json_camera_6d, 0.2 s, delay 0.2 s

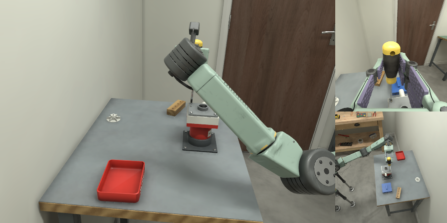R 83 -167 806, 19 -23 95, 98 14 -16, 32. Base. Camera 473, 4 -90 -43
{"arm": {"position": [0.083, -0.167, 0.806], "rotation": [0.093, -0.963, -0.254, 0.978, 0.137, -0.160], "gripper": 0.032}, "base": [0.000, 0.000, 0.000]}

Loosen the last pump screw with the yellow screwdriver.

{"arm": {"position": [0.084, -0.162, 0.809], "rotation": [0.015, -0.971, -0.240, 0.988, -0.023, 0.155], "gripper": 0.000}, "base": [0.000, 0.000, 0.000]}
